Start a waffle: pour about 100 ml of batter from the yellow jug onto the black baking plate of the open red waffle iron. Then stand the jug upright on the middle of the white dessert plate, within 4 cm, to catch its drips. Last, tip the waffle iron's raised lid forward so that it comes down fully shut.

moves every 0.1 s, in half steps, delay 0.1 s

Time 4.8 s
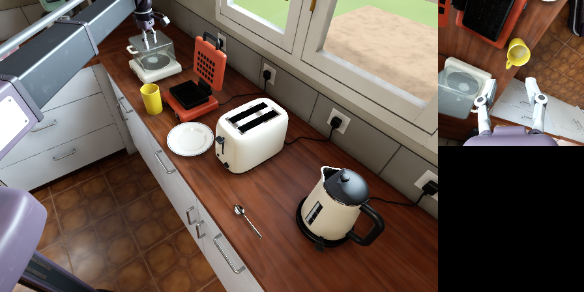C549 R433622490500600500462500408042e430573463

R472500526
R483500518
R493500509
hold
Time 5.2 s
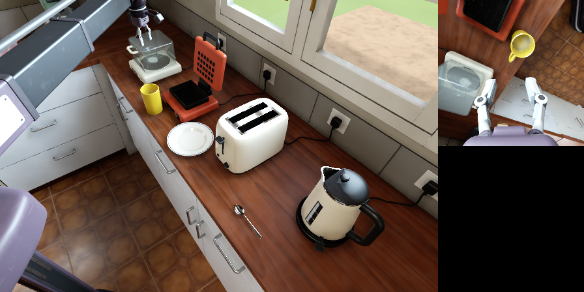C549 R427622495500600500461500408042e424573470

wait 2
R500502500
R500512500e500512500
R500524500e500524500
R502536500e500536500
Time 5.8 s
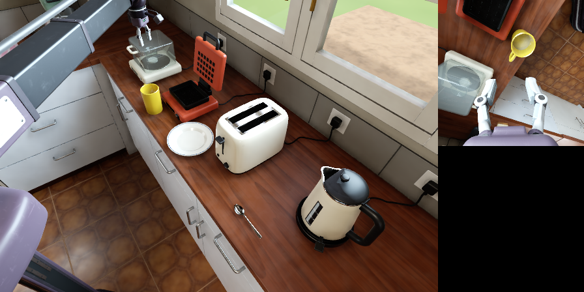C549 R427623495500600500461500408042e424574470

R502546500e502542500
R500554500e500544500
R500556500e500544500
R500554498e500544500
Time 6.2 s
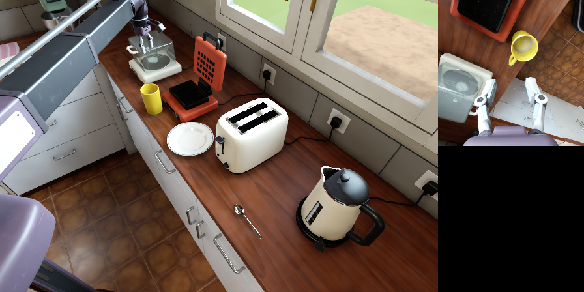C549 R427632495500600500461500408042e424583470

R500556498e500542500
R500554500e500542500
R500556500e500542500
R500556500e500544500
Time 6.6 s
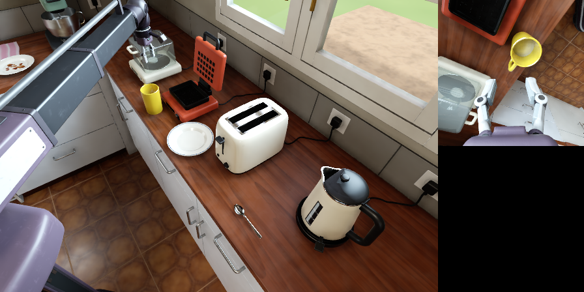C549 R427642495500600500461500408042e424593470

R502556500e500544500
R502556500e500544500
R500556500e500542500
R500554500e500542500
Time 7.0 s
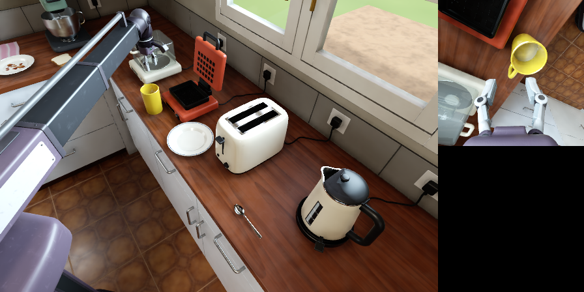C549 R427652495500600500461500408042e424603470

R500554500e500542500
R500550500e500542500
R500540498e500540500
R500524498e500524500
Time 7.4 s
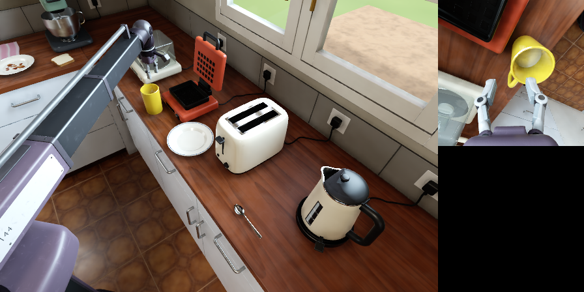C549 R427661495500600500461500408042e424613470

hold
hold
hold
hold
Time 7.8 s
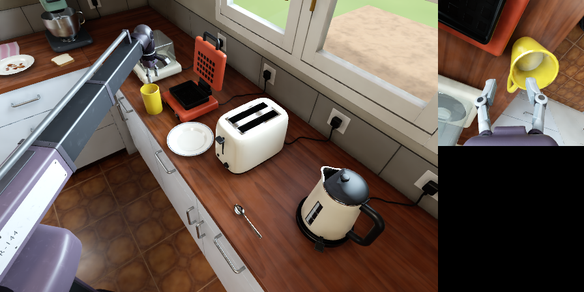C549 R427665495500600500461500408042e424616470

hold
R500506500e500506500
R500520500e500522500
R500538500e500534500
R502548500e500542500
